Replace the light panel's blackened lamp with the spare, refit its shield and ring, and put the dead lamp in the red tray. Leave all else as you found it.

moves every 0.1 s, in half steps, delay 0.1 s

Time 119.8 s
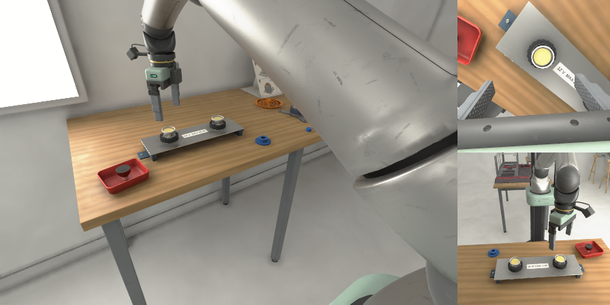C531 R458562412499600500521500598110e494483331

R510482485
hold
hold
hold
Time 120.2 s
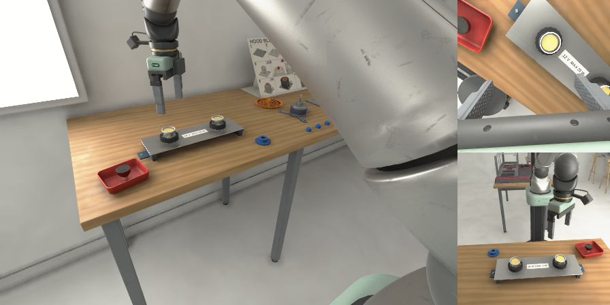C531 R460557408500600500521500598110e496477327

hold
hold
R500502500
hold
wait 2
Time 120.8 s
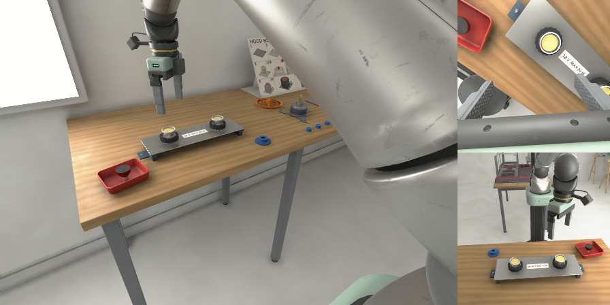C531 R460557408500600500521500598110e496477327

hold
hold
hold
hold
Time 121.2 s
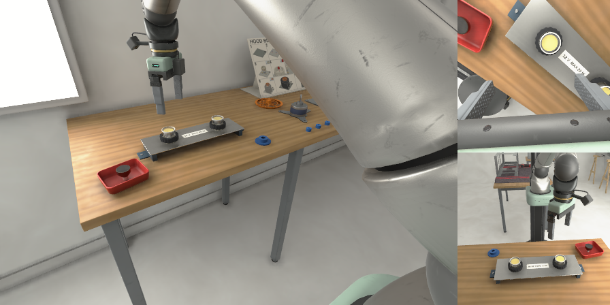C531 R460557408500600500521500598110e496477327

hold
hold
hold
hold
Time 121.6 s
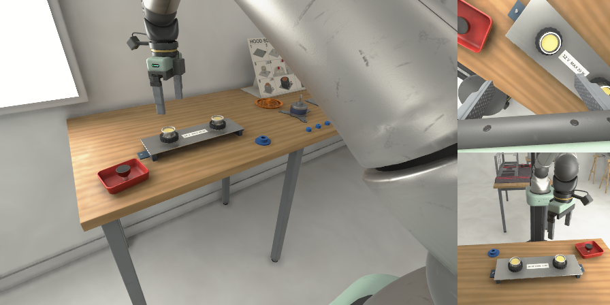C531 R460557408500600500521500598110e496477327

done
